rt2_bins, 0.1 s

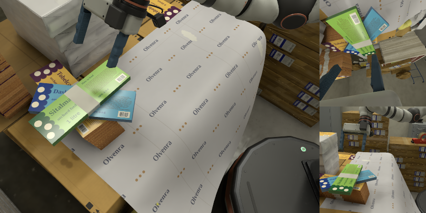R 617 -254 716, 41 41 -82, -71 71 0, 96. Camera 569 122 1137, -10 -51 -85, -99 10 5

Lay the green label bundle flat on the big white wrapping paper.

0 128 128 121 128 128 128 0
